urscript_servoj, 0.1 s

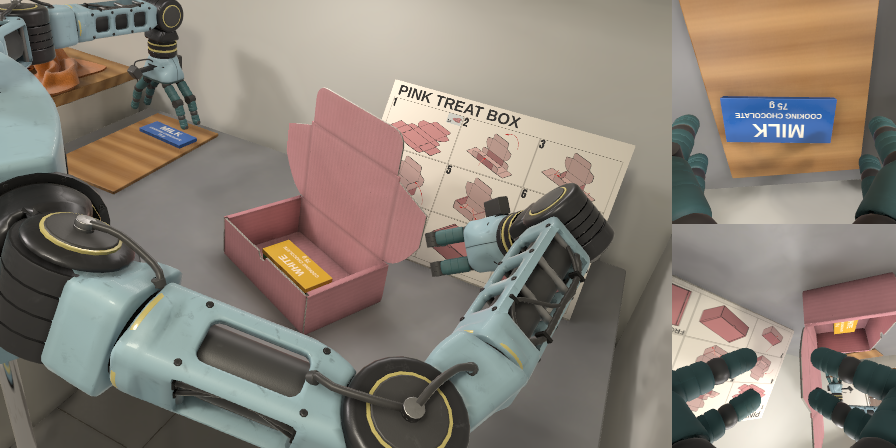R joints 68 56 -57 81 114 -74 -146, 572 -217 171, 19 71 -68, -96 27 0, 37, tips 19 -26 111, 19 26 111, -19 27 111, -19 -26 110. L joints 77 67 -75 52 84 -89 -84, 487 585 62, 0 -1 -100, -37 93 -1, 112, tips 19 75 125, 19 -76 126, -19 -75 126, -19 75 126. Torso joints 586. Base. Camera -2 -638 633, 54 65 -54, 81 -58 11
servoj([1.1925, 0.9766, -0.9960, 1.4136, 1.9869, -1.2959, -2.5444]) # right
rq_move(172) # right
set_thumb([0.019, -0.026, 0.111]) # right
set_index([0.019, 0.026, 0.111]) # right
set_middle([-0.019, 0.027, 0.111]) # right
set_ring([-0.019, -0.026, 0.110]) # right
servoj([1.3381, 1.1716, -1.3035, 0.9135, 1.4737, -1.5576, -1.4641]) # left
rq_move(0) # left
set_thumb([0.019, 0.075, 0.125]) # left
set_index([0.019, -0.076, 0.126]) # left
set_middle([-0.019, -0.075, 0.126]) # left
set_ring([-0.019, 0.075, 0.126]) # left
set_torso([0.586])
set_base([0.000, 0.000, 0.0000])

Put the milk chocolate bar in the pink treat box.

servoj([1.1927, 0.9754, -0.9961, 1.4117, 1.9872, -1.2966, -2.5448]) # right
set_index([0.019, 0.027, 0.111]) # right
set_ring([-0.019, -0.027, 0.110]) # right
servoj([1.2953, 1.1603, -1.3083, 0.9150, 1.4831, -1.5113, -1.4522]) # left
set_thumb([0.019, 0.076, 0.125]) # left
set_index([0.019, -0.075, 0.126]) # left
